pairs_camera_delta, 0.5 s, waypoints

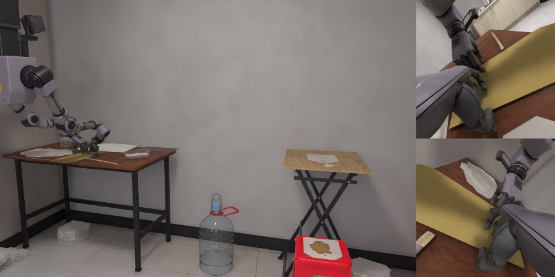R -833 121 2443, -7 98 21, -82 -18 54, 23, tips 14 18 110, 23 70 110, 5 43 74, -11 40 66, -27 38 60. L -939 111 2504, 8 99 13, -94 3 33, 24, tips 14 -19 109, 23 -71 109, 5 -43 74, -11 -40 66, -27 -38 60. Base. Camera 1279, 0 -99 -17

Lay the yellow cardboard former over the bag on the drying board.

R: position x=-5 y=-11 z=+1 rotation rx=-0.2 ry=-0.9 rz=+0.1 grip=-16 thumb thumb_x=+3 thumb_y=+12 thumb_z=-4 index index_x=+0 index_y=+0 index_z=+1 middle middle_x=+0 middle_y=+1 middle_z=+0 ring ring_x=+0 ring_y=+0 ring_z=+0 little little_x=+0 little_y=+0 little_z=+0 | L: position x=+6 y=-10 z=-5 rotation rx=-0.2 ry=+0.1 rz=-0.4 grip=-15 thumb thumb_x=+3 thumb_y=-13 thumb_z=-3 index index_x=+0 index_y=+0 index_z=+0 middle middle_x=+0 middle_y=+0 middle_z=+0 ring ring_x=+0 ring_y=+0 ring_z=-1 little little_x=+0 little_y=+0 little_z=+0 | base forward=+0 left=+0 turn_left=+0.0
